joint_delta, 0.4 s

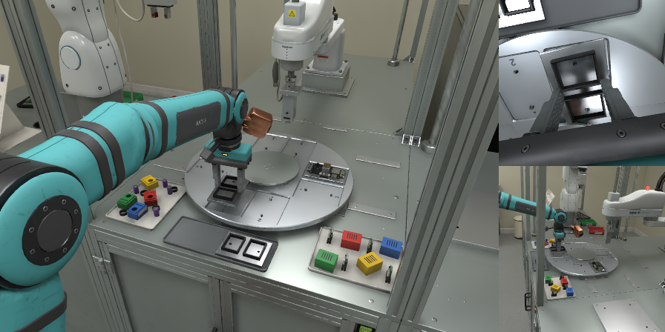R joints 20 14 91 0 75 -3, 744 -251 81, 0 1 -100, 30 95 1, 52. Base. Camera -47 -308 647, 84 0 -54, 0 -100 0

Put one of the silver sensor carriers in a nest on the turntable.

R500505493495502534488 B500500500
